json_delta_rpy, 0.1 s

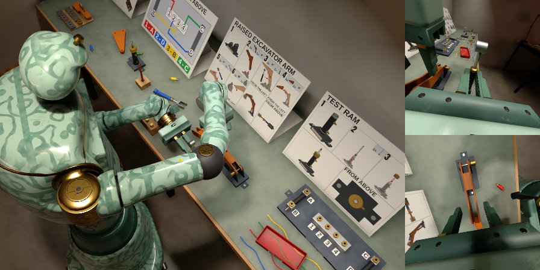R 502 -27 139, 5 -17 -98, -96 -28 0, 50. L 389 -53 149, 28 -94 -20, -96 -29 0, 14. Base. Camera 183 -677 1267, 20 50 -84, 93 -37 0

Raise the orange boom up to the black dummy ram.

{"right": {"position": {"x": 0.9, "y": -2.4, "z": -5.3}}, "left": {"grip": 0.00}}
